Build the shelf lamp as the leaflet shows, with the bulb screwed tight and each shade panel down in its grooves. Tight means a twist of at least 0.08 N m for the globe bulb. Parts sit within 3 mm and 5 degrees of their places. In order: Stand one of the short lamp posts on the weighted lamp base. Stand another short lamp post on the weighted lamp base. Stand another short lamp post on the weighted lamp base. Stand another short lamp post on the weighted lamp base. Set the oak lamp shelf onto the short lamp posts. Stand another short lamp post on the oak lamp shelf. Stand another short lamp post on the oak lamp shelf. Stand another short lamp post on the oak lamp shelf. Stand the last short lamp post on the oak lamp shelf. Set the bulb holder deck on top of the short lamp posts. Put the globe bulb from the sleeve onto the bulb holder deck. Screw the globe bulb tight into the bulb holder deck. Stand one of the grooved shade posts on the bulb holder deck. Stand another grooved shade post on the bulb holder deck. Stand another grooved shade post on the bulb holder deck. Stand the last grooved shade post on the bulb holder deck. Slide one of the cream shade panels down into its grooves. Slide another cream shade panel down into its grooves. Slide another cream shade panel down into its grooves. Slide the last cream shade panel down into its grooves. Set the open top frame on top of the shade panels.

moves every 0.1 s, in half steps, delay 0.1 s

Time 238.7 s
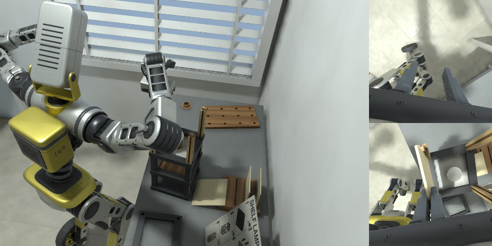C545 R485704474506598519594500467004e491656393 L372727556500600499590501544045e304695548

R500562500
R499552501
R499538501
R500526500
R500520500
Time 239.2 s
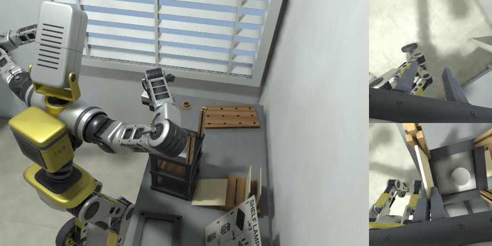C545 R485718474506598519594500467004e495659393 L372727556499600499590501544045e304695548

R500516500500500500518
R500508500
R500504500
hold
hold
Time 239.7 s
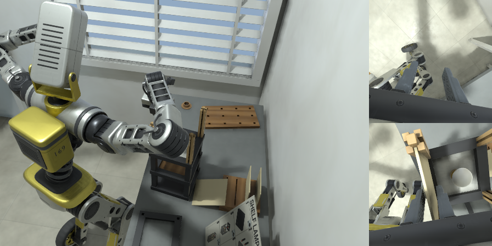C545 R485721474506598519594500467022e496660394 L372727556499600499590501544045e304695548

hold
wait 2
R500480500
R500460500
R500440500
R504434498500504500500
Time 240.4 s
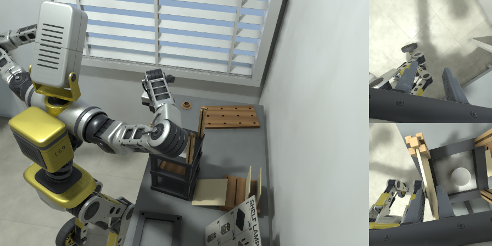C545 R485717474506598519594500467022e494659393 L372727556499600499590501544045e304695548

R531438491503526506500
R559448481503552511500
R576460475505566515500
R580470477505570515500
R581484475505572515500
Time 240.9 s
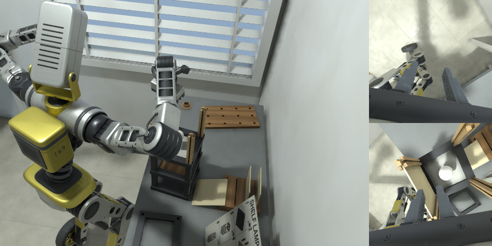C545 R497701471505598519575509434022e490659388 L372727556500600499590501544045e304695548

R581500475505574515500
R581520475505574515500
R581538475505572515505
R581556475503570514500
R580570477503570514497
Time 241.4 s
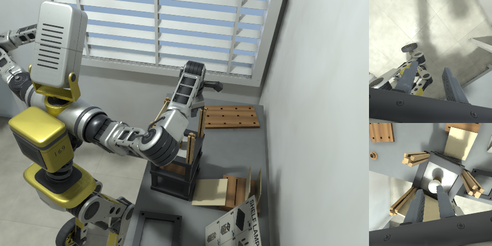C545 R519705464503598521516520403027e490661387 L372727556500600499590501544045e304695548

R579580478503570514500
R576582478506568514500
R574582477506566514500
R576580475503566514500
R577580477503566514500
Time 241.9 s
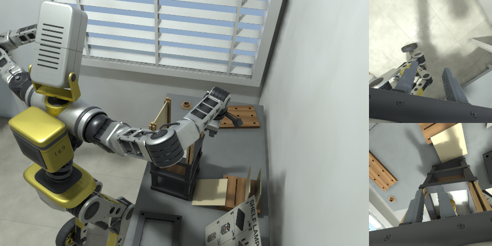C545 R539726458503597523453522414024e495664390 L372727556500600499590501544045e304695548

R576580478505566513500
R576582478505568513504
R576582478505568515500
R576580478505566515500
R574578480505564513500
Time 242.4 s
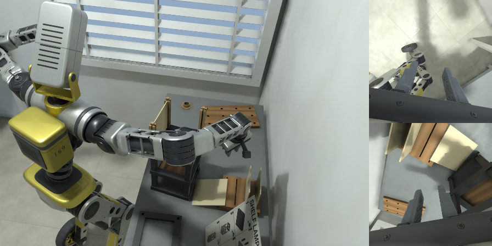C545 R560747453504597524410514459028e506674396 L372727556500600499590501544045e304695548

R566568483505558510500e534562516
R555558486505550510500e529568511
R551552487503544508503e524562515
R543546486503538508500
R536538488502532507495
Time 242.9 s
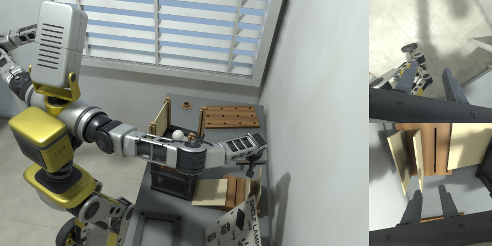C545 R574763449506597525400505502031e513688399 L372727556500600500590501544045e304695548

R522522494502520504500
hold
R503500503
hold
R500500500
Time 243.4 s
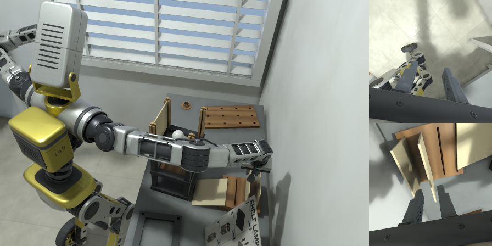C545 R580768447506597525402501518026e515690404 L372727556500600499590501544045e304695548

hold
hold
hold
R499518499
R500538497499500499500
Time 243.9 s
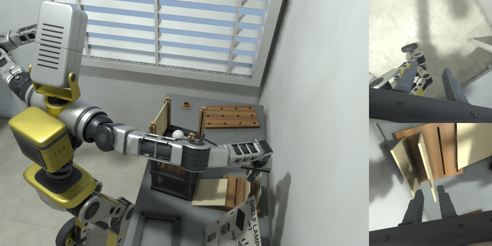C545 R580768447506597525402501518026e515690404 L372727556499600499590501544045e304695548

R501554499
R501558499
R500552500
R500540500
R500522500
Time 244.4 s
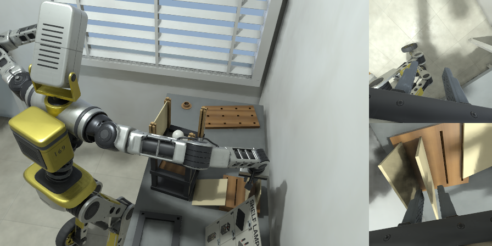C545 R580782447506597525402502518026e518694410 L372727556499600499590501544045e304695548

R500508500
hold
R500500500500500500474
hold
hold
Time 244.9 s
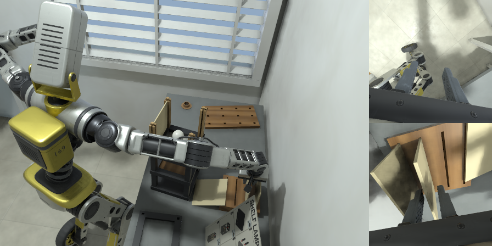C545 R580784447507597525402502518003e518695410 L372727556499600499590501544045e304695548

hold
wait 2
R500480500
R500460500
R500442500
R499434501e486490468
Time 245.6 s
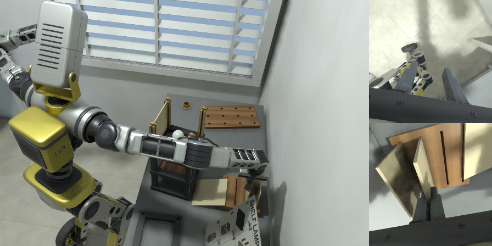C545 R579778447507597525402502518003e516692407 L372727556499600499590501544045e304695548

R489428509501494499500e482502455
R476428516501486499500e481496459
R468424522500482497500e482476472
R462410525500480497500e481452482
R460398525500478497500
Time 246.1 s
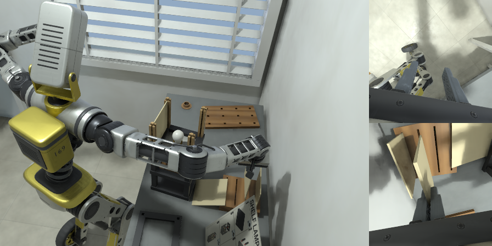C545 R575761449506597525401503510003e513690399 L372727556499600499590501544045e304695548

R458396527501478499500
R458398527501478499500
R458400529501476499500
R456400532501474496500
R451404537501474496500
